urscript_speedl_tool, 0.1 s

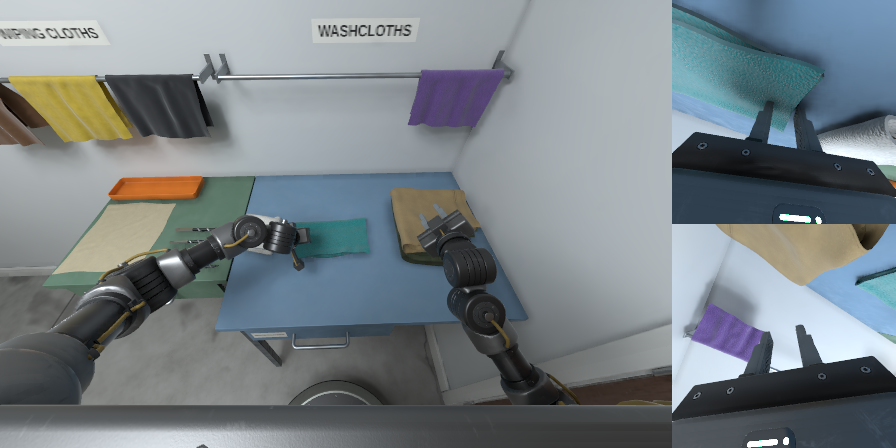R 252 482 434, -3 30 95, -73 65 -23, 33. L -126 668 490, 8 81 59, -98 16 -8, 30. Base. Head 0 50. Camera 1487, 0 77 64, 100 0 0

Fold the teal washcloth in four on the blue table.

speedl(in_tool([0.000, 0.000, 0.000, 0.00, 0.00, 0.00]), a=5) # right
rq_move(178) # right
speedl(in_tool([0.002, -0.012, 0.001, 0.16, 0.01, -0.07]), a=5) # left
rq_move(201) # left
set_base([0.000, 0.000, 0.00])
set_head([0.00, 0.00])
